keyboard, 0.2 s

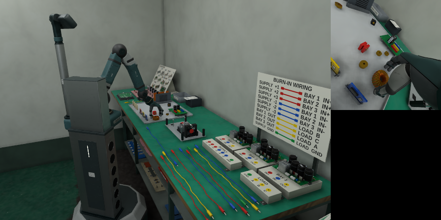R -96 691 1846, 0 100 0, 84 0 54, 65, tips 15 7 125, 21 87 125, 4 87 125. Base. Camera 1527, -1 33 94, 100 3 0

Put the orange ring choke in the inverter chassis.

> f10 x1
